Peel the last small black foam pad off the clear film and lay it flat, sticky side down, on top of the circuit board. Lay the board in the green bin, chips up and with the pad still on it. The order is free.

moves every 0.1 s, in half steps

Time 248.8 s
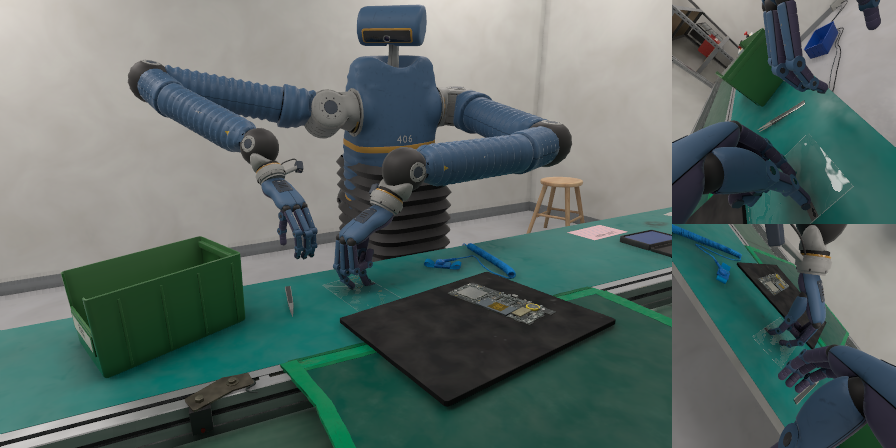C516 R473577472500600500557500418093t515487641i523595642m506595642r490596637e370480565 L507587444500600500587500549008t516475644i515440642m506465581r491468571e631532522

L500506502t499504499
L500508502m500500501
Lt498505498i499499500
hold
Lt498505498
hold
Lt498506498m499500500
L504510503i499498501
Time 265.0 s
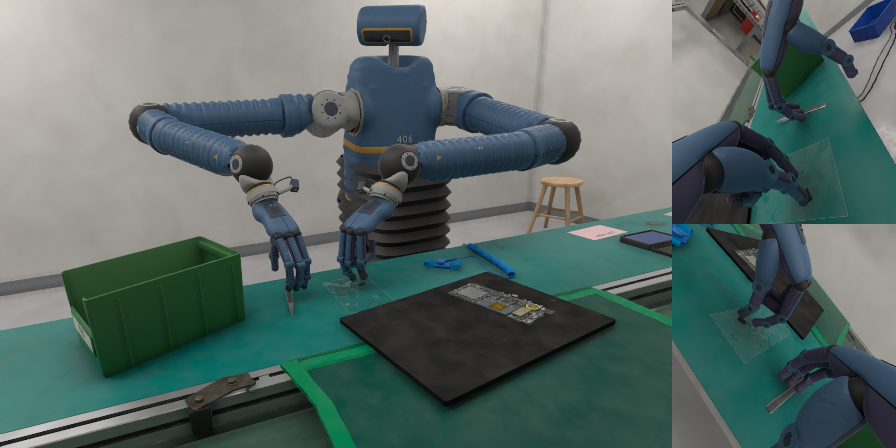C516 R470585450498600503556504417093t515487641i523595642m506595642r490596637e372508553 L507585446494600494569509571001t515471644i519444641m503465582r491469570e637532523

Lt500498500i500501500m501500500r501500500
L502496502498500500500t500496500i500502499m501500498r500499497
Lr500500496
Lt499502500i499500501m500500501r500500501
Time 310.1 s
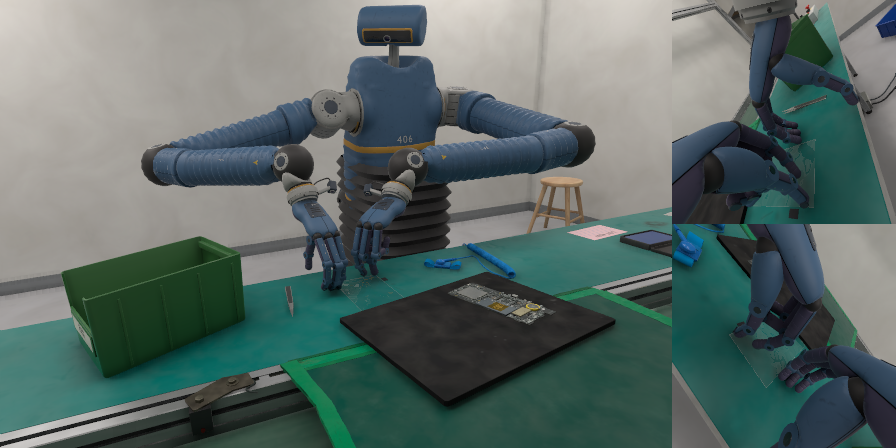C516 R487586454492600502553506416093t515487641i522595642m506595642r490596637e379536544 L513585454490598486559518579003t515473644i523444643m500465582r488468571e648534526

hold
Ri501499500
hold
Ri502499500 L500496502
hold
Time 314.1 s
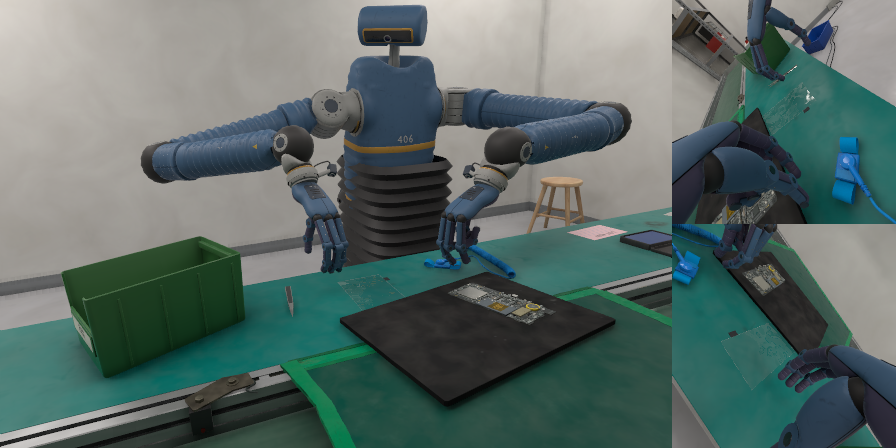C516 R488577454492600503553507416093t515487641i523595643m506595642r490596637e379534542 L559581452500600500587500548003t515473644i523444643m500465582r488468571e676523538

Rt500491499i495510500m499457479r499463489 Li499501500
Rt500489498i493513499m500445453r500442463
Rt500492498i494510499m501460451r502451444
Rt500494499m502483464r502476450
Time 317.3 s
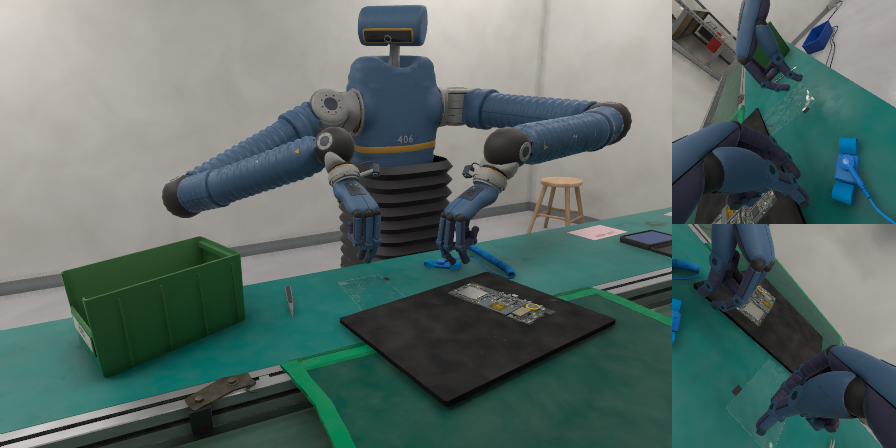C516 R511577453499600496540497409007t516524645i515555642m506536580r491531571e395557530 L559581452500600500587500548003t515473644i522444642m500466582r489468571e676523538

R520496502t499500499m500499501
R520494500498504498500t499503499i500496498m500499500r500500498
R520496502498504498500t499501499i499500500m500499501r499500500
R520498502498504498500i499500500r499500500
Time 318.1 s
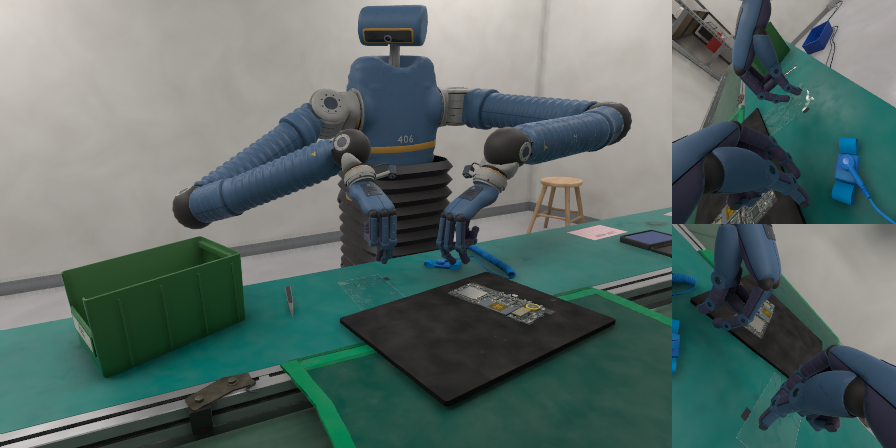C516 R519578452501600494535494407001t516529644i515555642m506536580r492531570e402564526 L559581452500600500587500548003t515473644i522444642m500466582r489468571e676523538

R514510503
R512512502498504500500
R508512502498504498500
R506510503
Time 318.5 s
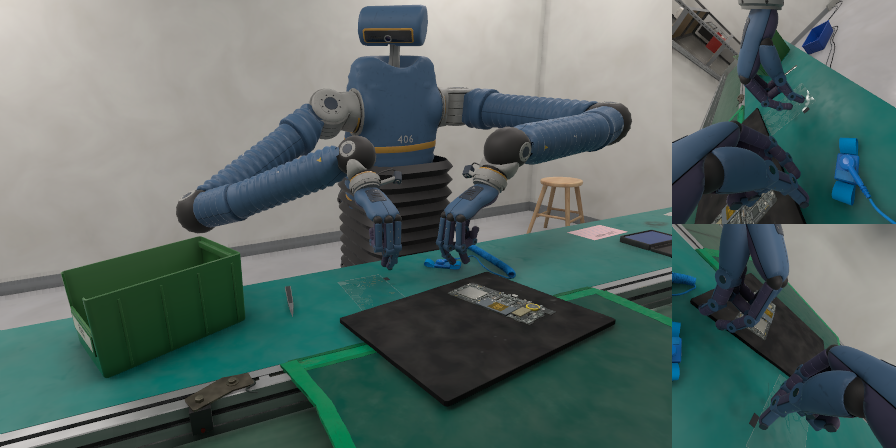C516 R521581452502600492533492406001t517529644i515556643m506536581r491531570e404567526 L559581452500600500587500548003t515473644i522444642m500466582r489468571e676523538

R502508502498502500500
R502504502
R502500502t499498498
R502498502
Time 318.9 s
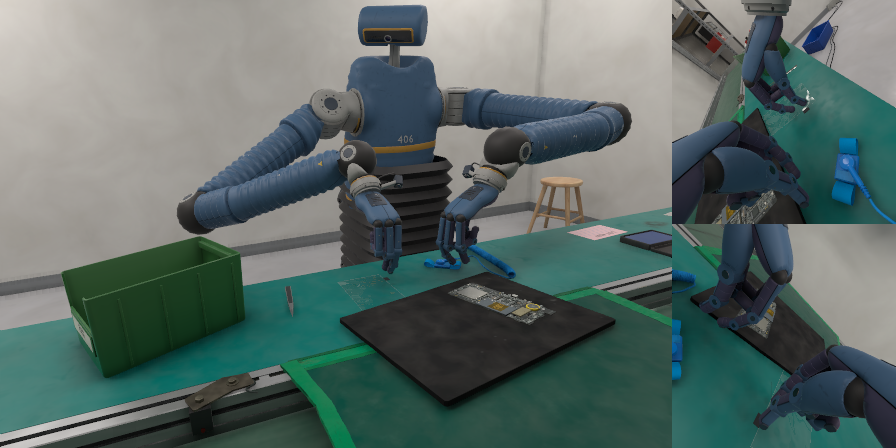C516 R522583452502600492532491406001t517530644i515556643m506536581r491531570e404568526 L559581452500600500587500548003t515473644i522444642m500466582r489468571e676523538

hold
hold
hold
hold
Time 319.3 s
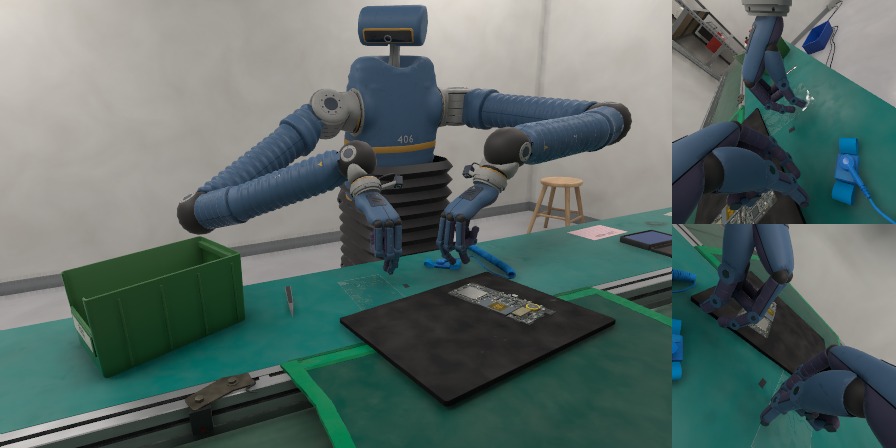C516 R522583452502600492532491406000t517533644i515556643m506535581r491531570e404568526 L559581452500600500587500548003t515473644i522444642m500466582r489468571e676523538

R511496488500504500500t499497499i500497500 L507496495
R521494474500508500500t498493499i500501500 L513496486
R528496469500508500500e540518471 L521498478
R526496470498508500500 L523498474
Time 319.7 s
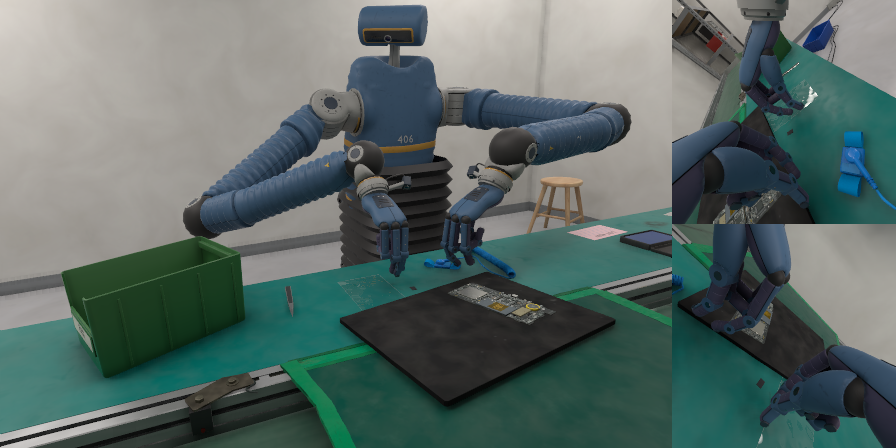C516 R525583447502600492528492404000t517531644i515556643m506535582r491531570e410570522 L561581449500600500588500548003t515473644i522444642m500466582r489468571e676524538

R521500478498508500500 L523494476
R515506485500506500500 L520494481
R510508492500504500500 L515496485
R502508498 L510496490
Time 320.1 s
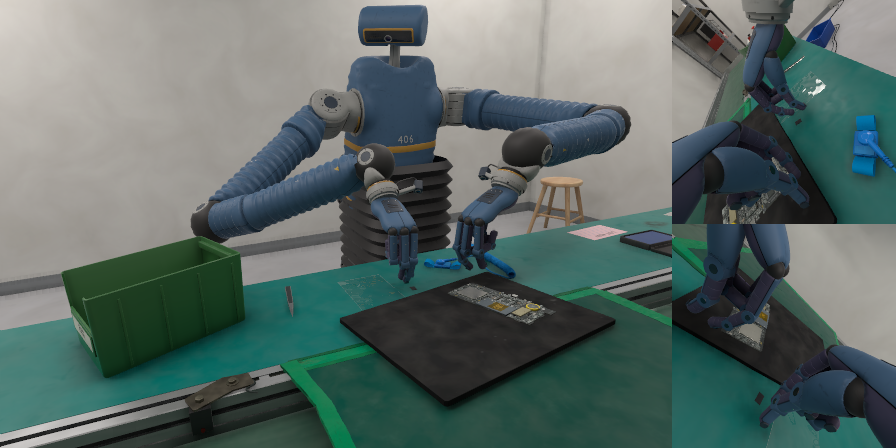C516 R528585443502600492523491403000t517531644i515556643m506535582r491531570e415573520 L565581444500600500587500548003t515473644i522444642m500466582r489468571e676525538

R500504502500502500500 L505496495
hold
hold
L502496502
R502496500 L504496501
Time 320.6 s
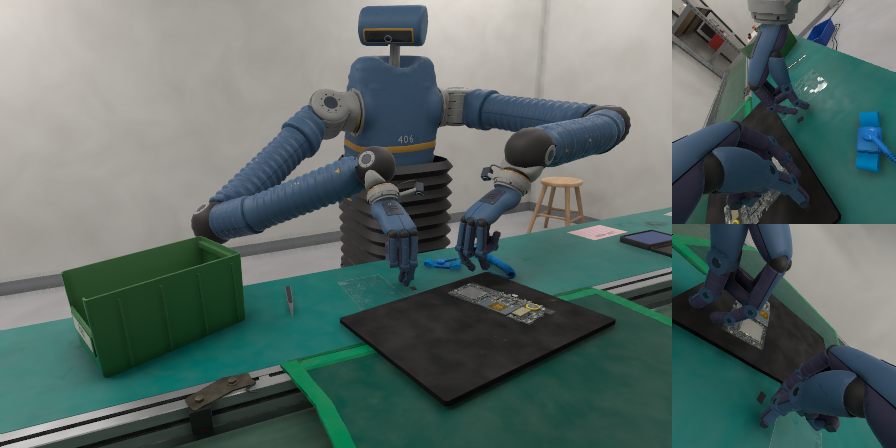C516 R528586443502600492523492403000t517531644i515556643m506535582r491531570e415573520 L566581443500600500587500548003t515473644i522444642m500466582r489468571e676525538

R509496494 L509496494
R519496487 L517496487e494498497
R519498487498502500500 L517496485e493500497
R514498491 L515494487
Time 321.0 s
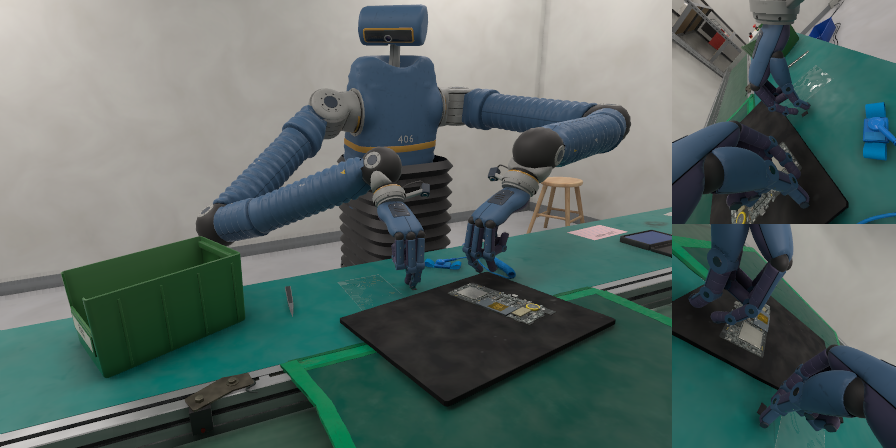C516 R531586440502600491522491403000t517531644i515556643m506535582r491531570e418575518 L569581440500600500588500548003t515473644i522444642m500466582r489468571e676524538

L507498493
L504496501
hold
hold
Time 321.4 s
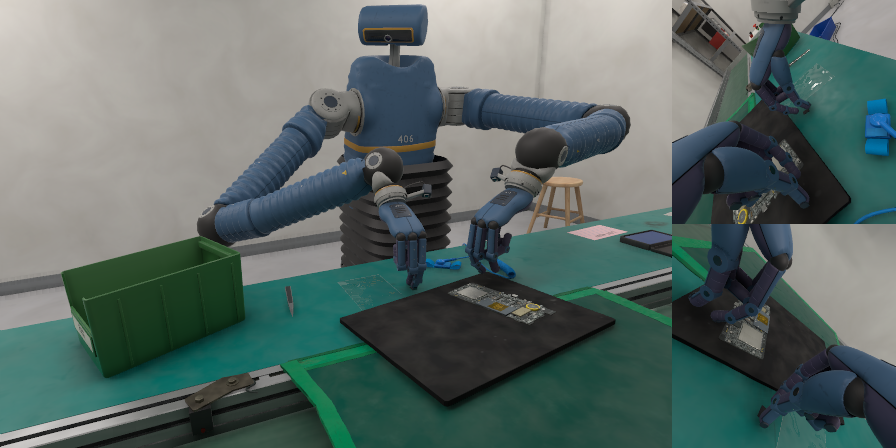C516 R532586440502600491522491403000t517531644i515556643m506535582r491531570e419575518 L570581439500600500587500548003t515473644i522444642m500466582r489468571e675524538

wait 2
R502498500
R504498499
R504498501
hold
R501498504
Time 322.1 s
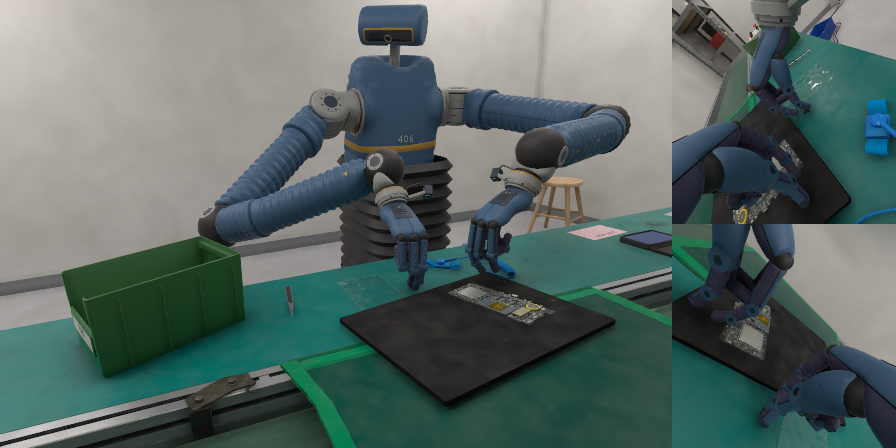C516 R532586439502600491522491403000t517531644i515556643m506535582r491531570e420575518 L570581439500600500587500548003t515473644i522444642m500466582r489468571e675524538

Li499501500r501500500
R500498502
R500498502
hold
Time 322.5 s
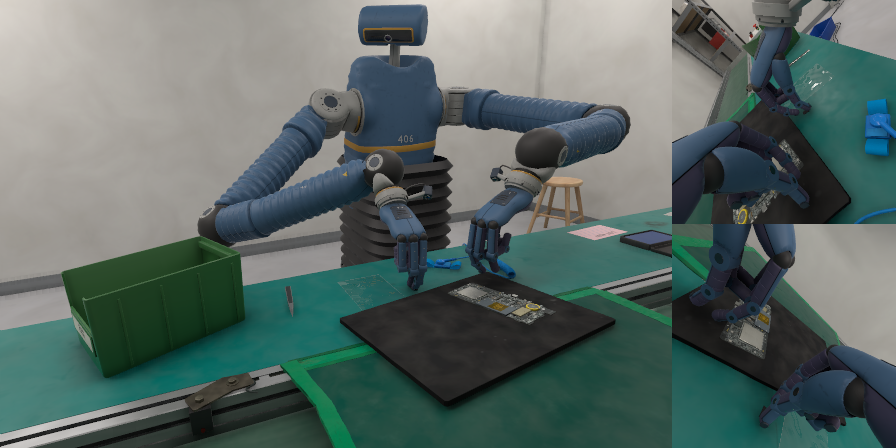C516 R532587440502600491522491403000t517531644i515556643m506535582r491531570e420575518 L570581439500600500587500548003t515473644i521444642m500466582r490468571e675524538

R502498502t498494499
Rt498493499
Rt497492499
Rt497492499 Lr499500500
Rt497492499 Li500501500
R501498504t497492499
Rt497492499
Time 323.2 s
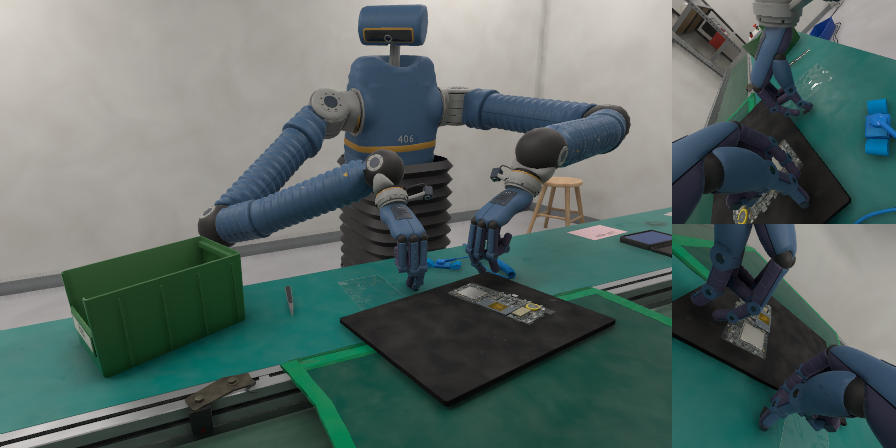C516 R532587440502600491522491403002t515528644i515556643m506535582r491531570e420575518 L570581439500600500587500548002t515473644i522445642m500466582r489468571e675524538

hold
R499498504t498492499
Rm500500501
Rt498492498 Lr501500500
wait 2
R502494500
R502492500t497491498
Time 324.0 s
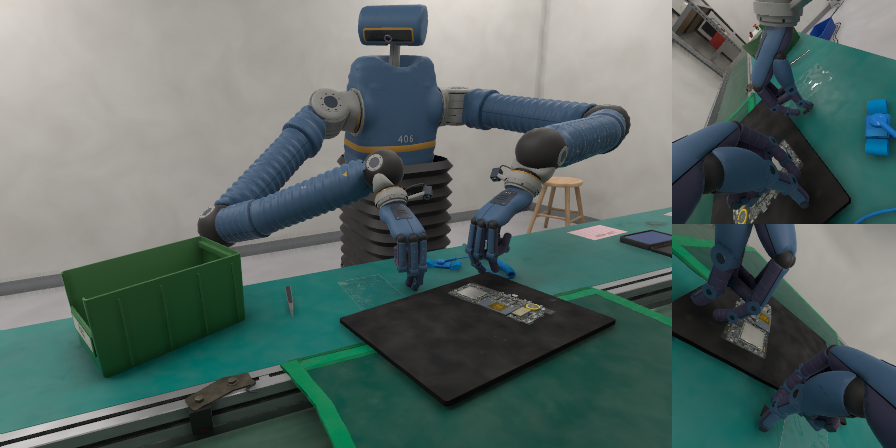C516 R532587440502600491522491403003t515528644i515556643m506535583r491531570e420575518 L570581439500600500587500548002t515473644i522445642m500466582r489468571e675524538

R502492498
R501494494t499494498 Lm500499500
R503494494t501498498m499500501
R503496496t501499498
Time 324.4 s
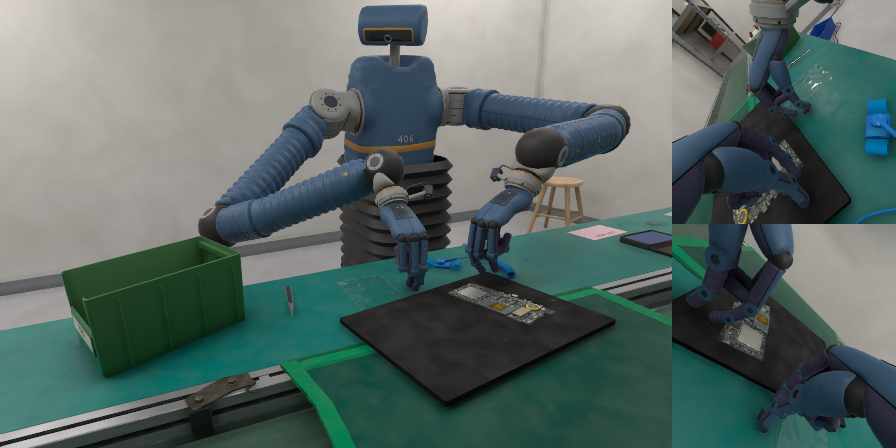C516 R532586439502600491522491403003t516528644i515556643m506535583r491531570e420575517 L570581439500600500587500548003t515473644i522445642m500465582r489468571e675524538

hold
Rt499496498 Lr499500500
Lm501500500
hold
Rm499500500
Lr501500500
hold
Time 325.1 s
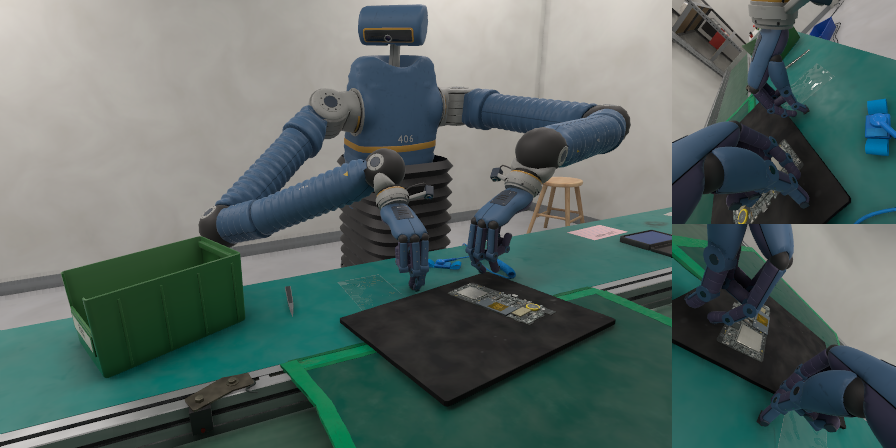C516 R532587438502600491522491403000t517533644i515556643m505535584r491531570e420575517 L570581439500600500587500548002t515472644i522445642m501465582r489468571e675524538

Rt498494499i500500499
Rm499500500 Li499500500
Ri501500500 Lr501500500
R501496504m499500500
R500494510m499500500
R497494514i501501500m499500500 Lr501500500
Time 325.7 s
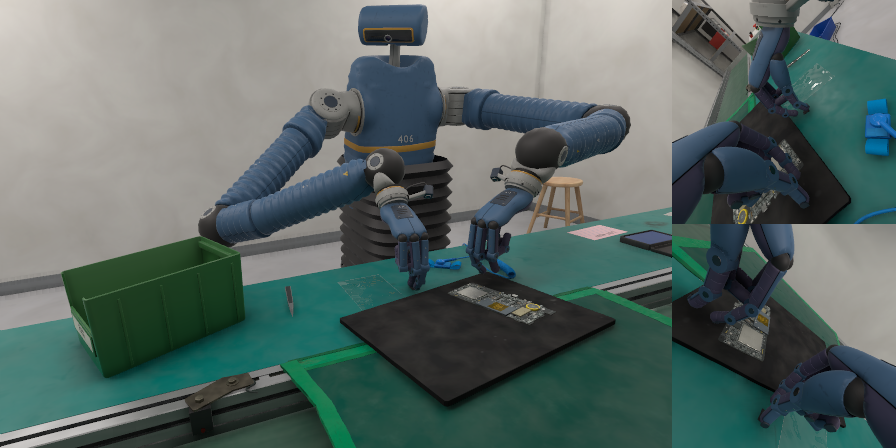C516 R532586439502600491522491403000t516531644i517556642m504535584r491532570e420575517 L570581439500600500587500548003t515472644i521445642m501465582r490468570e675524538

R497496514
R498498512m499500500 Li499500500
R500500508
R501500504
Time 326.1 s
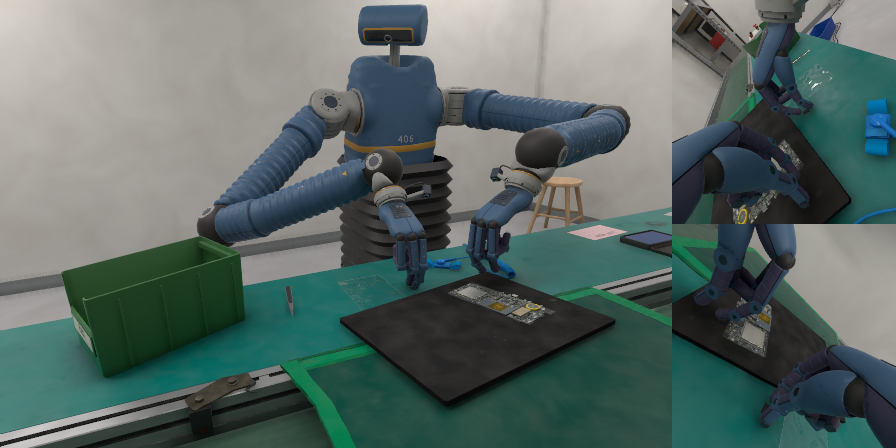C516 R532587441502600491522491403000t516531644i518556642m503535584r491532570e419575518 L570581439500600500587500548003t515472644i520444642m501465582r491468570e675524538

R502500502m499500500
hold
R502498502t499495499
Rt499494499m499500500
Rt498493499
R500498502t498492499i501500500
R500496502t499492499m498500500
R500494502t499491499
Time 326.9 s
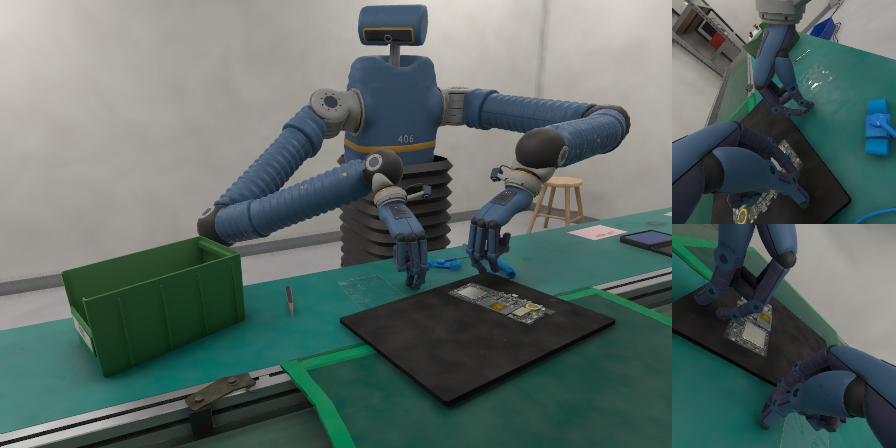C516 R532587441502600491522491403001t515529644i520556642m501535584r491532570e419576518 L570581439500600500587500548003t515472644i520444642m501465582r491468570e675524538

R502494500
R502492498t498492499
R503494496t498492499i501500500m499500500
R503494496t499496499m498500500
